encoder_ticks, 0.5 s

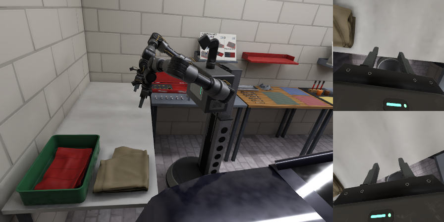R joints 126 24 -119 110 -71 12 17, 542 -220 1051, 24 -11 -97, -42 -91 0, 54. L joints 118 10 -106 99 -71 11 -15, 552 56 1052, 25 -7 -97, -26 -97 0, 55. Torso joints 707. Base. Camera 750 1225 1626, -28 -84 -46, -96 27 7
3484,2322,694,3304,1237,2183,2240,54,3393,2165,843,3179,1244,2176,1878,55,707,0,0,2048

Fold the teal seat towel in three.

3484,2322,693,3303,1238,2183,2239,54,3393,2166,843,3178,1244,2176,1877,55,707,-153,0,2048
